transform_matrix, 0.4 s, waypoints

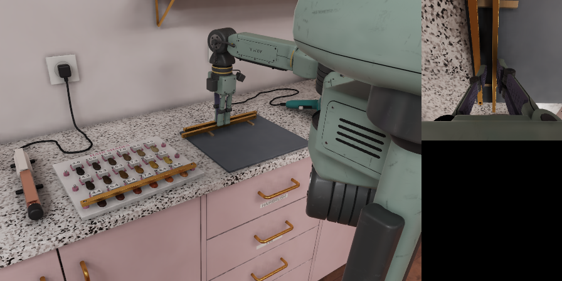R 809 -202 44, 0 1 -100, -100 4 0, 20. Base. Camera 0 416 476, 73 -52 -45, -58 -82 1
matrix: -0.040 -0.999 -0.004 0.809 -0.999 0.040 0.010 -0.202 -0.010 0.004 -1.000 0.044; gripper: 0.020
base: 0.000 0.000 0.000

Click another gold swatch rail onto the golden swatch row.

matrix: -0.040 -0.999 -0.003 0.803 -0.999 0.040 0.010 -0.201 -0.010 0.003 -1.000 0.048
